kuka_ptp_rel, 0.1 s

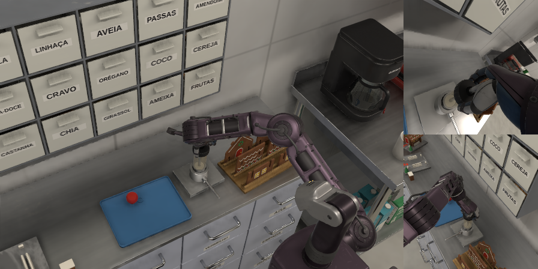R joints 118 2 -134 70 99 -81 118, 595 -69 160, 0 0 -100, 48 -88 1, 46, tips 13 9 105, 20 68 105, 4 67 105, -9 36 47, -18 35 43. Torso joints 705. Base. Camera -207 556 1322, 54 -42 -73, -56 -83 6

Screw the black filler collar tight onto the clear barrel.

PTP_REL {A1 0.27, A2 0.30, A3 0.14, A4 0.78, A5 -0.51, A6 0.65, A7 -0.46}
GRIP(46.1)
SET_thumb({thumb_x -1.1, thumb_y -8.1, thumb_z 0.5})
SET_index({index_x 0.3, index_y 5.1, index_z 0.2})
SET_middle({middle_x 0.1, middle_y 4.6, middle_z 0.5})
SET_ring({ring_x 1.0, ring_y -1.4, ring_z 1.0})
